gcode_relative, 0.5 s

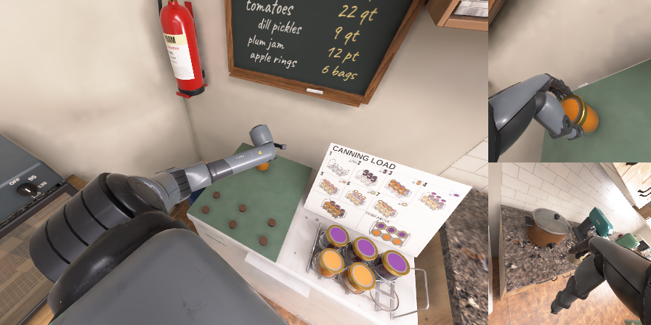R 429 -500 443, 2 -1 -100, 82 -57 2, 96, tips 17 -13 122, 29 106 123, 6 107 125, -18 107 121. L 642 377 105, -1 1 -100, -87 -49 0, 65, tips 16 -7 124, 27 -87 125, 6 -89 124, -13 -40 64. Base. Camera 110 51 740, 51 43 -75, 65 -76 0

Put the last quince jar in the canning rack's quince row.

T2 G91 G1 X-2.6 Y-8.4 Z24.4 A0.0 B0.1 C-1.0 S49.7
T2 M100 (thumb) -0.2 -1.0 -0.1
T2 M100 (index) -0.1 1.3 0.0
T2 M100 (middle) 0.0 2.8 -0.3
T2 M100 (ring) -0.1 -0.6 -4.9
